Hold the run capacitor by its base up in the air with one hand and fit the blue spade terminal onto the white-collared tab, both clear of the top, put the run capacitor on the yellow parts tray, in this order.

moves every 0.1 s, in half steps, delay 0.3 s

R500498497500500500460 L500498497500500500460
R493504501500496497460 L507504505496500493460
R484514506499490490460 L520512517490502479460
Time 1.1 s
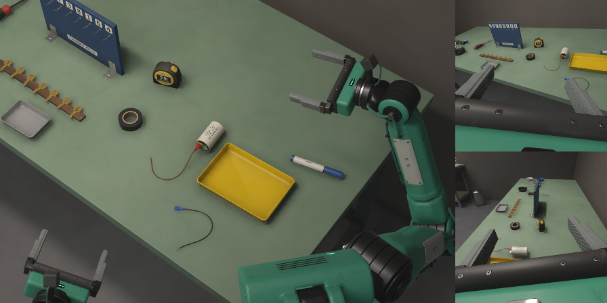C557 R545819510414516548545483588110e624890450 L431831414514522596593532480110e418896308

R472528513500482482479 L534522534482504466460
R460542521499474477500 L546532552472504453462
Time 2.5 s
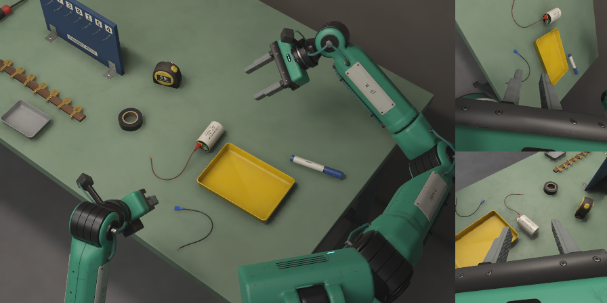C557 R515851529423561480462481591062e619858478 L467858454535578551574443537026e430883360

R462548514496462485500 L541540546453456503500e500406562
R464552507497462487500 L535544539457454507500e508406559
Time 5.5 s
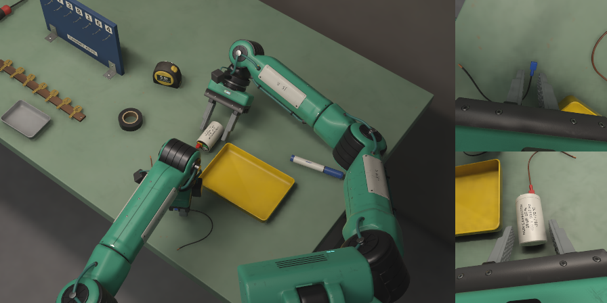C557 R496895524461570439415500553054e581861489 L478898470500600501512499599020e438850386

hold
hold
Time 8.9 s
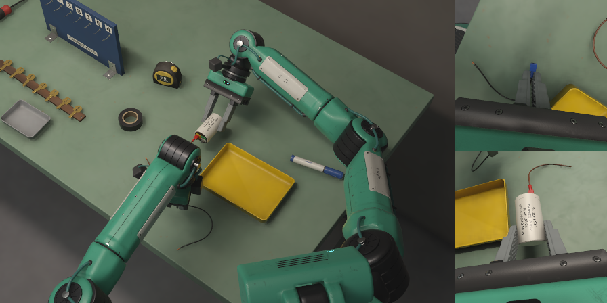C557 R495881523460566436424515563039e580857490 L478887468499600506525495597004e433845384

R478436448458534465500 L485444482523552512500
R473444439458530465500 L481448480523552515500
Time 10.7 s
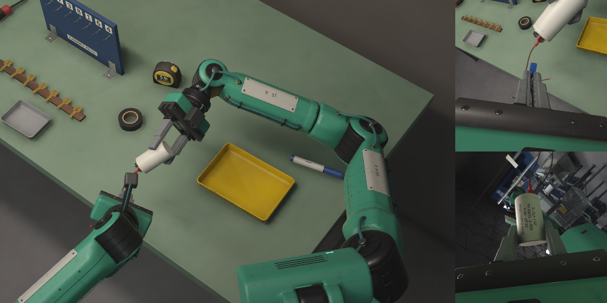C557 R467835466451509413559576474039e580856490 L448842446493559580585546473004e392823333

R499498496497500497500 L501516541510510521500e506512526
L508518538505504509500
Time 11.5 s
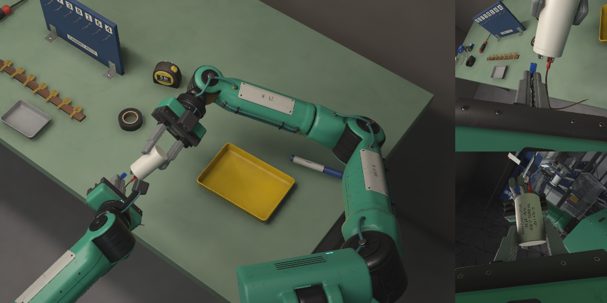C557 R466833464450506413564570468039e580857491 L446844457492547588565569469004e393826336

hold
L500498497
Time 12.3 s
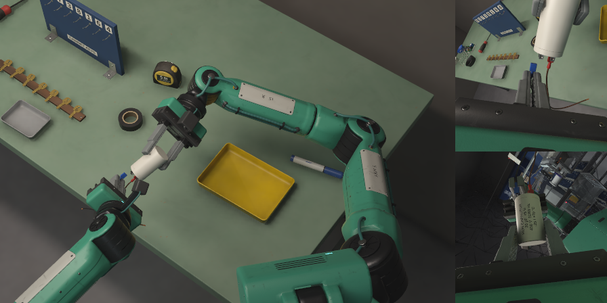C557 R466834464450506413564570468039e580857491 L445844458492547588565569469004e393826336

L513502494503504500500
L510502494
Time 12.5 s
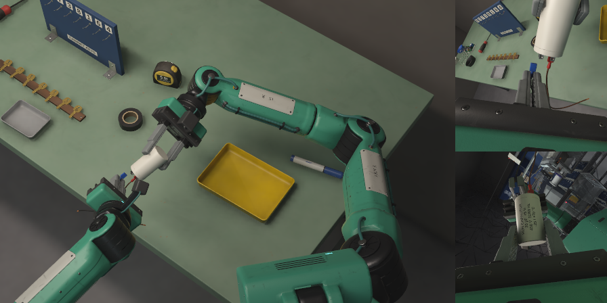C557 R466834464450506413564570468039e580857491 L445844458492547588565569469004e393826336

L505500496
L503498497
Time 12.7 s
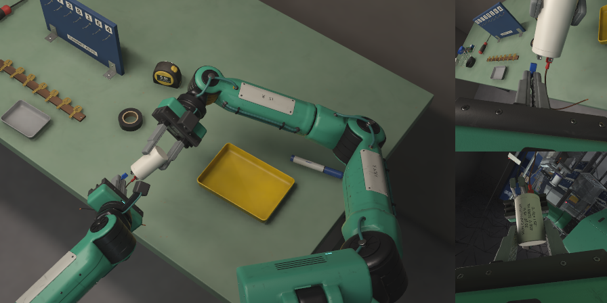C557 R466834464450506413564570468039e580857491 L447845457493546588564570468004e393827336

hold
hold
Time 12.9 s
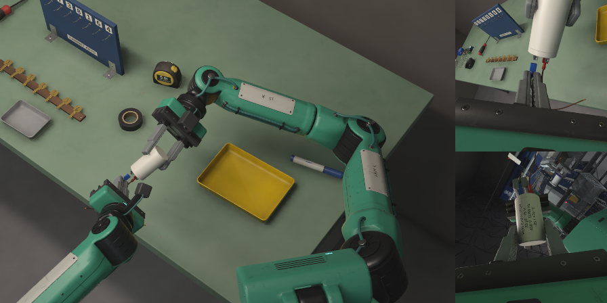C557 R466834464450506413564570468039e580857491 L447845457493546588564570468004e393827336

hold
hold
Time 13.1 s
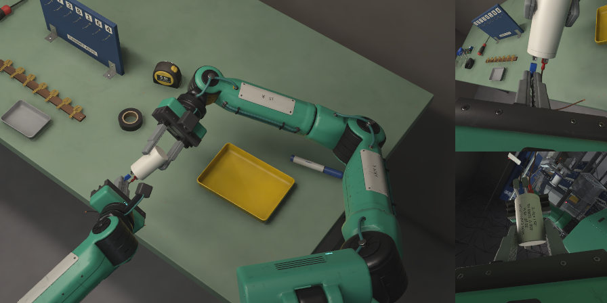C557 R466834464450506413564570468039e580857491 L448845457493546588564570468004e393827336

hold
hold
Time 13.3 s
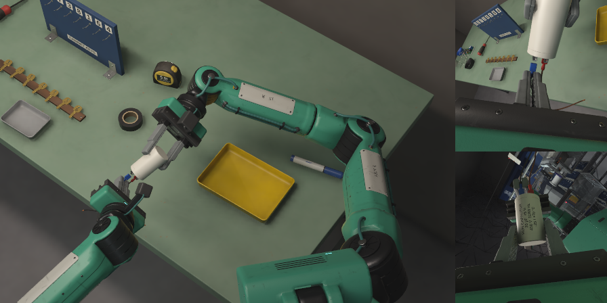C557 R466834464450506413564570468039e580857491 L448845457493546588564570468004e393827336

L502498499502500499500
L502496499
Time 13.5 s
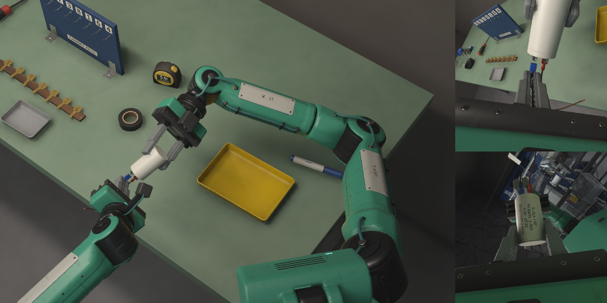C557 R466834464450506413564570468039e580857491 L448845457493546588564570468004e393827336

L504496499
L504494499
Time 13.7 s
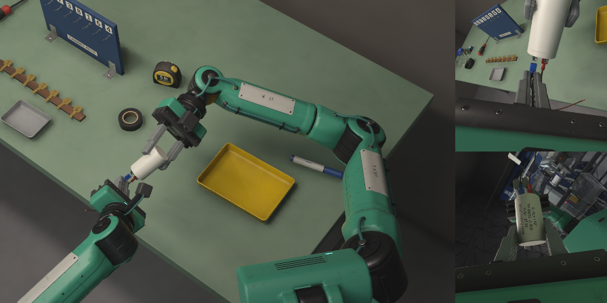C557 R466834464450506413564570468039e580857491 L448845457494546588564570468004e394827336

L504494499
L506494501
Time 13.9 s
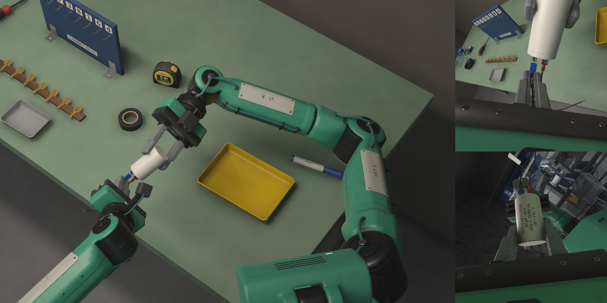C557 R466834464450506413564570468039e580857491 L448845458494546589565569468004e394827336

L508492501
L511490501
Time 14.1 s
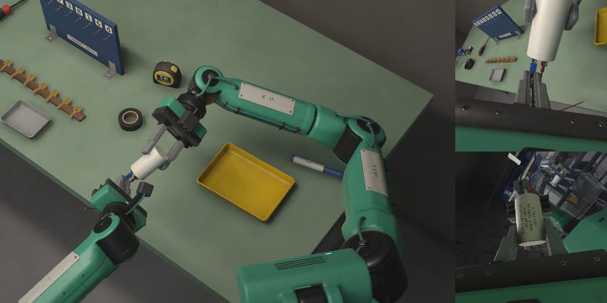C557 R466833464450506413564570468039e580857491 L448844458494546588565569468004e394827337

L513488503
L517488504
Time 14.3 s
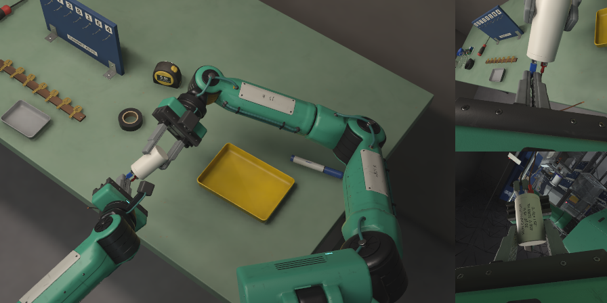C557 R466833464450506413564570468039e580857491 L449844458493546588565569469004e394827338

L519486505
L519484505
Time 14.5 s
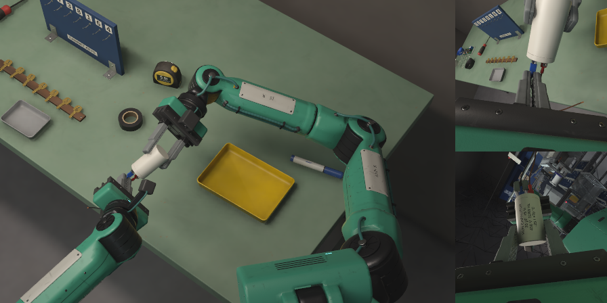C557 R466833464450506413564570468039e580856491 L449843458493547588565569469004e394826338

L522482505
L524482504
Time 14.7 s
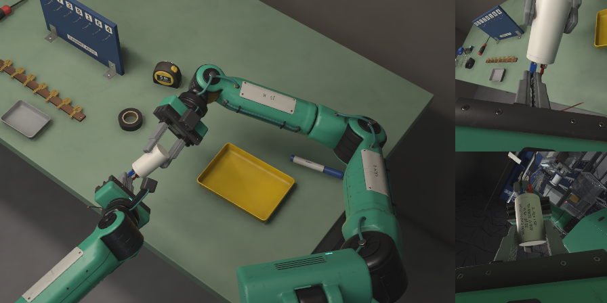C557 R467833464451506413564570468039e580856491 L450843459492547588565569469004e395826340

hold
L521486503
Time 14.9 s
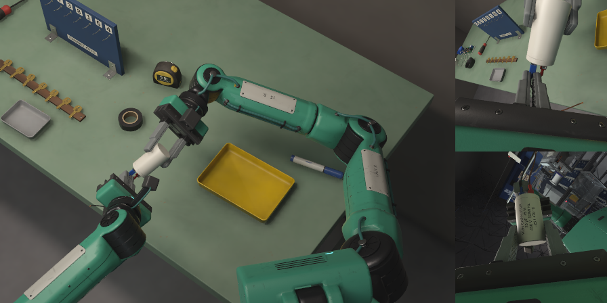C557 R467832465451505413564570468039e580856491 L450842459491548588565569469004e395825341

hold
hold
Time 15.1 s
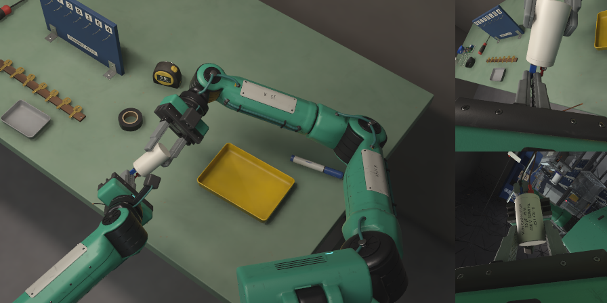C557 R467832465451505413564570468039e580856491 L451842459491548588565569469004e395825341

L507494496
L499500493
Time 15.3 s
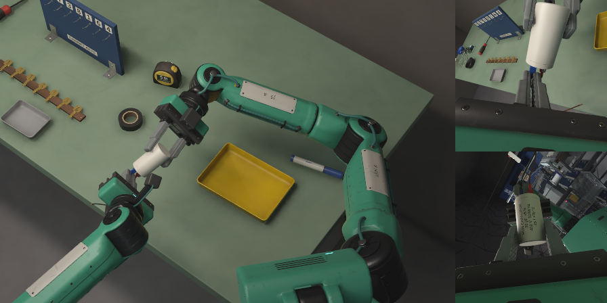C557 R467832465451505413564570468039e581856491 L451842460491547588565569469004e396825342

L492506491
L488508489e495508481
L491506492e495502488
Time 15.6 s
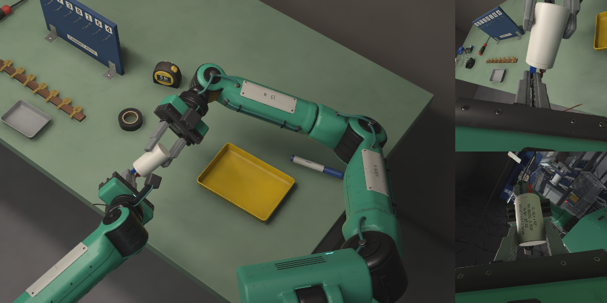C557 R467833464451506413564570468039e580857491 L451842459492547588565569469004e395826340

hold
L495504497
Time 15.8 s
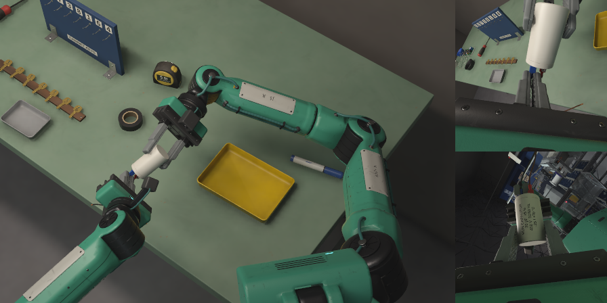C557 R465834463450506413564570468039e580856490 L450843459494546589565569468004e394827338

hold
L495502494500498500500
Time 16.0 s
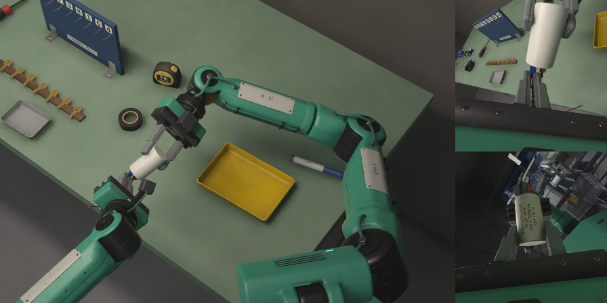C557 R465834463450507414564570468039e580857491 L450844458494546589565569468004e394827338

hold
L495502497
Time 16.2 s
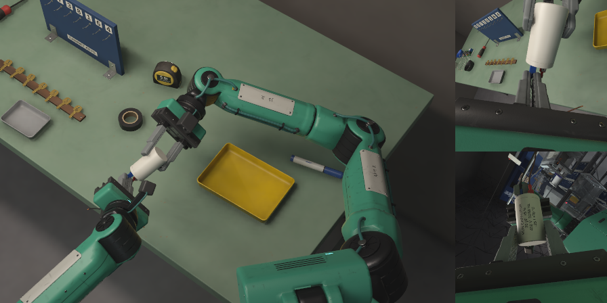C557 R465834463450507414564570468039e580857491 L450843459495546589565570468004e394827338

hold
hold
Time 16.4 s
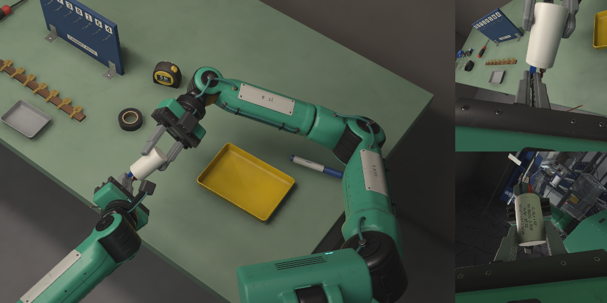C557 R465834463450507414564570468039e580857491 L450844458495545589565569469004e394827338

hold
hold
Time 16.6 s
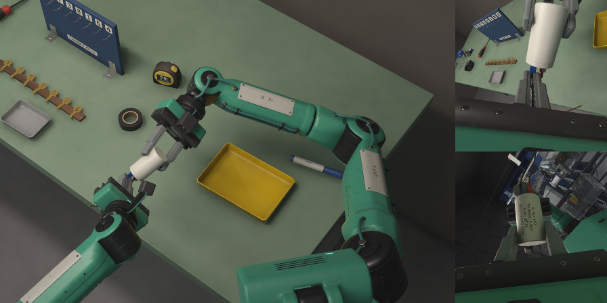C557 R465834463450507414564570468039e580857491 L450844458495545589565569469004e394827338

hold
hold
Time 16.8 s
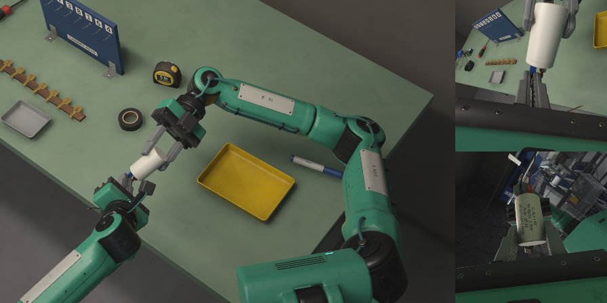C557 R465834463450507414564570468039e580857491 L450844458495545589565569469004e394827338

hold
hold
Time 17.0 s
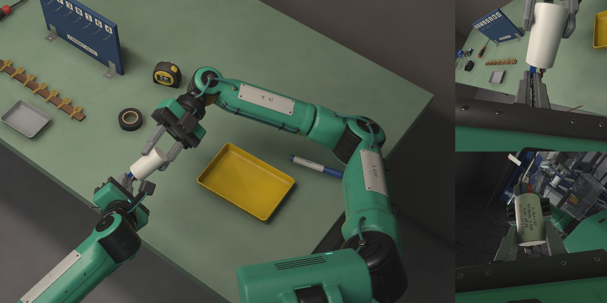C557 R465834463450507414564570468039e580857491 L450844458495545589565569469004e394827338

hold
hold
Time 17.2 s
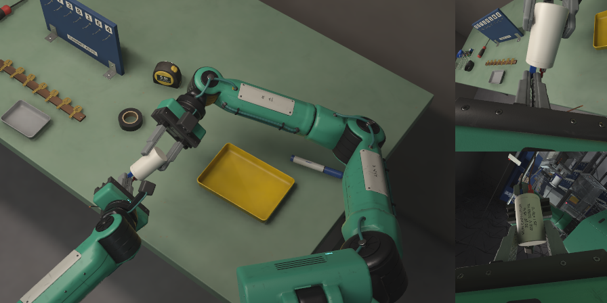C557 R465834463450507414564570468039e580857491 L450844458495545589565569469004e394827338

hold
hold
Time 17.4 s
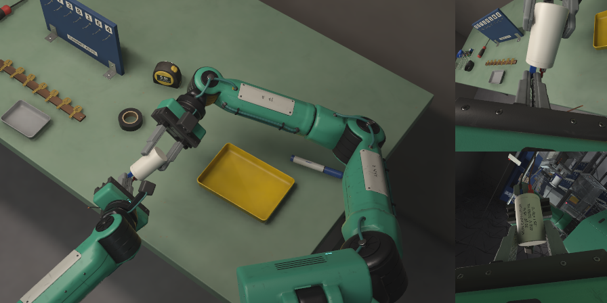C557 R465834463450507414564570468039e580857491 L450844458495545589565569469004e394827338

hold
L500498497500500500500
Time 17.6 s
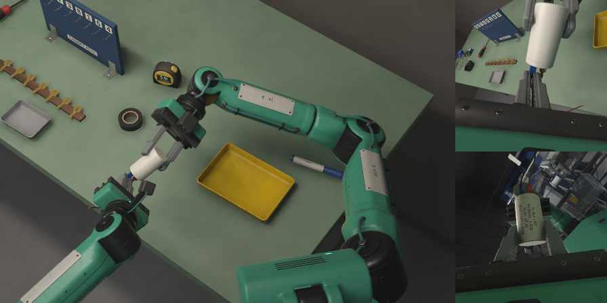C557 R465834463450507414564570468039e580857491 L450844458495545589565569469004e394827338

hold
hold
hold
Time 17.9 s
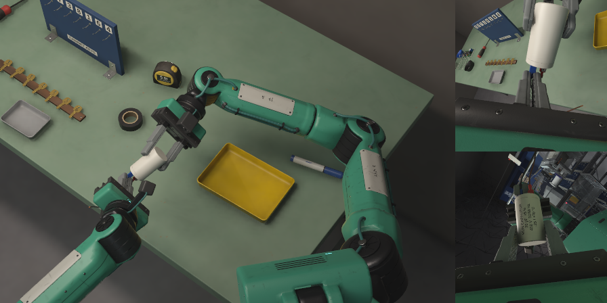C557 R465834463450507414564570468039e580857491 L450843458495545589565569469004e394827338

L500498497
L500498497500500500500
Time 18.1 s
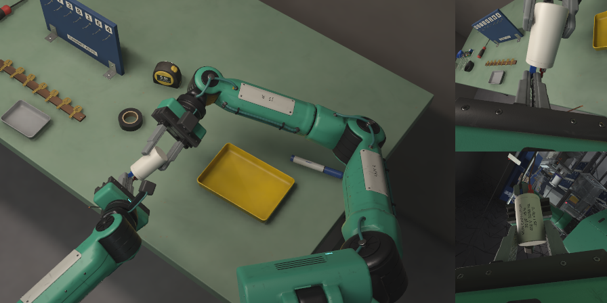C557 R465834463450507414564570468039e580857491 L450843459495545589565569469004e394827338

hold
hold
L500498497
